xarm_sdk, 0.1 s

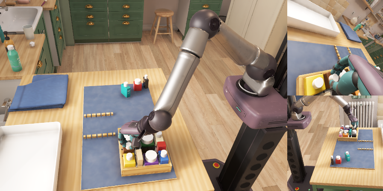R 617 120 106, 0 -3 -100, 74 -68 2, 14, tips 14 33 124, 23 60 124, 6 64 125, -10 43 56, -22 42 51. Base. Camera 707 745 872, -17 -76 -63, -98 17 6
arm.set_servo_cartesian([616.5, 119.7, 105.9, 178.7, 1.4, 47.3])
arm.set_gripper_position(125)
arm.move_thumb(14.2, 33.0, 123.7)
arm.move_index(23.2, 60.3, 124.0)
arm.move_middle(5.6, 64.1, 124.9)
arm.move_ring(-9.7, 43.4, 55.7)
arm.move_little(-22.0, 41.9, 50.9)
base.move(0.0, 0.0, 0.0)

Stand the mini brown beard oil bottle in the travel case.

arm.set_servo_cartesian([616.6, 119.7, 100.0, 178.7, 1.4, 47.3])
arm.set_gripper_position(0)
arm.move_thumb(13.2, 47.9, 118.7)
arm.move_index(22.7, 57.9, 123.2)
arm.move_middle(5.5, 52.9, 119.9)
arm.move_ring(-9.8, 43.7, 55.5)
arm.move_little(-21.6, 41.9, 51.0)
base.move(-0.1, -0.2, 0.0)
